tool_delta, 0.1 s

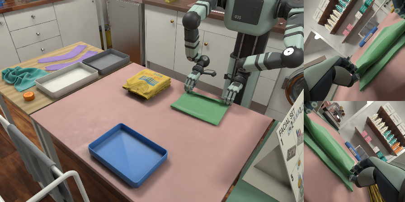R 211 712 1063, -28 87 -40, -49 -49 -72, 0, tips 13 36 102, 18 50 105, 3 49 105, -10 45 102. L 382 707 951, -30 87 -40, 48 50 72, 1, tips 13 -36 102, 18 -50 105, 3 -49 105, -11 -45 102. Base. Camera 1534, 0 59 81, 100 0 0

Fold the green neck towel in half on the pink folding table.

R500500499507500500499t501505498i499494498m500496498r500500500 L500500499493500500499t501494498i499507497m500503499
